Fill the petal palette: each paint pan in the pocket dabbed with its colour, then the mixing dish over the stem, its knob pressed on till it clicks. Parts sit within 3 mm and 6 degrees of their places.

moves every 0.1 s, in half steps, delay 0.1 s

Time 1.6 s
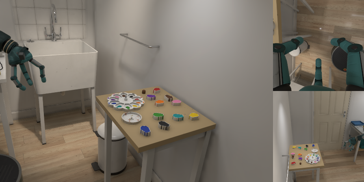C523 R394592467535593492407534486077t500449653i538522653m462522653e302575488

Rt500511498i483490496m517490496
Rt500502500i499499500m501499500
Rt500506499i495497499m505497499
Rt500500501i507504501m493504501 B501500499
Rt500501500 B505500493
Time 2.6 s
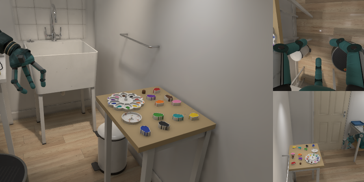C523 R402592456534593488406534496067t500458652i536521652m464521652e311575486

R502500498500502500500 B550497430
B553496426
R502500498 B555496423
B555496424
R500502498 B553496428
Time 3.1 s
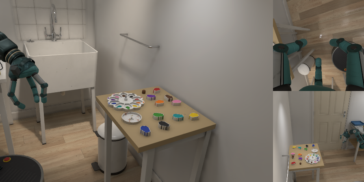C523 R416592423529593479409534522067t500458652i536521652m464521652e336575478

B550496430
B545497437
B539498447
B532498457
R498498502 B524499466
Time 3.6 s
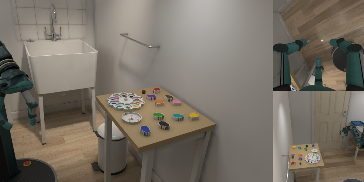C523 R422593392524593473416534543067t500458652i536521652m464521652e357575464

B515499479
hold
R497496505500498500500 B504499504
B509499515
B517500528
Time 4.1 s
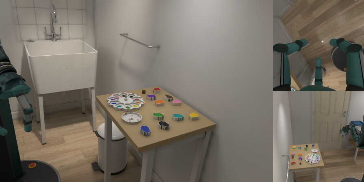C523 R423592387523593472418534546067t500458652i536521652m464521652e363575459

R508504499 B524500541
B530501552
B535501562
R502500502 B539502571
B543503577
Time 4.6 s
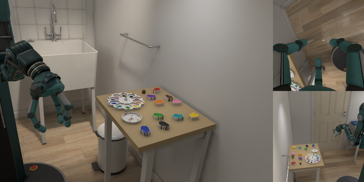C523 R451592396527593477411533532067t500458652i536521652m464521652e377575458

R503500504 B546503582
B547504583
B548504584
B548504582
B546504577
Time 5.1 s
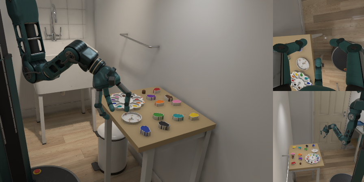C523 R494593424532594485406533505067t500458652i536521652m464521652e404575461

B542504573
B539503566
R498498498 B534503556
B529502547
B522502536
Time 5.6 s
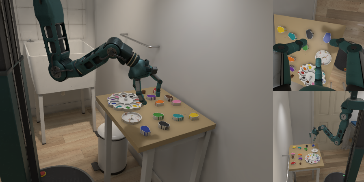C523 R522592456535594494407533482067t500458652i536521652m464521652e427575471

B516502525
B509501513
R495498497
hold
hold
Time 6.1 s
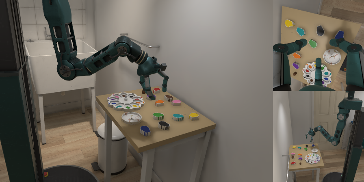C523 R528592465535594496409533476067t500458652i536521652m464521652e434575475

hold
hold
hold
hold
R500500498
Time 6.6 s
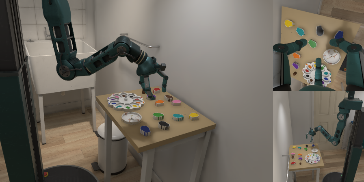C523 R528592465535593496409533476067t500458652i536521652m464521652e434575475

hold
hold
R493514483501508504500 B500500500
R483532462504514509500
R475562450504520513500
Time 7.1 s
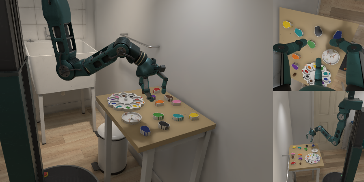C523 R527595462533594495407532480067t500458652i536521652m464521652e434575475

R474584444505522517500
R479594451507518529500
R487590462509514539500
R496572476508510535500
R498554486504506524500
